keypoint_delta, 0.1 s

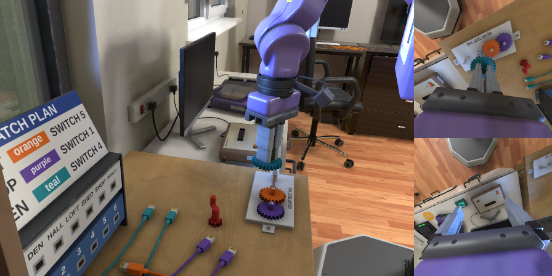R 261 102 883, 0 100 0, -43 0 -90, 94. L 126 289 571, 0 100 0, -74 0 -67, 11. Camera 1080, 1 41 91, 100 -3 0

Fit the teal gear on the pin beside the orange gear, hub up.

R500500500 L518507502510500507494500492
